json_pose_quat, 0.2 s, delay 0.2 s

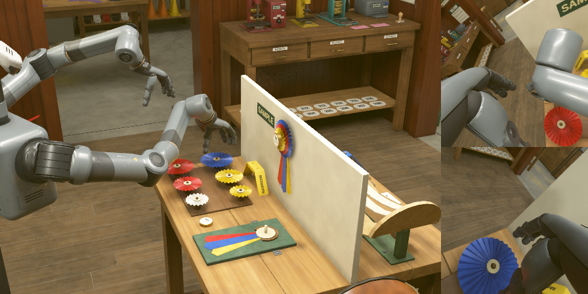R 781 -162 101, -1 0 -100, 100 -1 -1, 96, tips 17 -13 122, 29 106 123, 6 107 125, -18 107 121. L 604 -54 315, 0 0 -100, -100 0 0, 96, tips 17 13 122, 29 -106 123, 6 -107 125, -18 -107 121. Base. Camera -591 -1431 990, 67 61 -43, 67 -74 -2
{"right": {"position": [0.781, -0.162, 0.101], "rotation": [0.004, -0.711, -0.703, 0.003], "gripper": 0.096, "thumb": [0.017, -0.013, 0.122], "index": [0.029, 0.106, 0.123], "middle": [0.006, 0.107, 0.125], "ring": [-0.018, 0.107, 0.121]}, "left": {"position": [0.604, -0.054, 0.315], "rotation": [0.000, -0.707, 0.707, 0.000], "gripper": 0.096, "thumb": [0.017, 0.013, 0.122], "index": [0.029, -0.106, 0.123], "middle": [0.006, -0.107, 0.125], "ring": [-0.018, -0.107, 0.121]}, "base": [0.000, 0.000, 0.000]}

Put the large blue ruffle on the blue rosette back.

{"right": {"position": [0.788, -0.151, 0.065], "rotation": [0.003, -0.712, -0.702, 0.000], "index": [0.029, 0.106, 0.124], "ring": [-0.018, 0.106, 0.121]}, "left": {"position": [0.604, -0.056, 0.315]}}
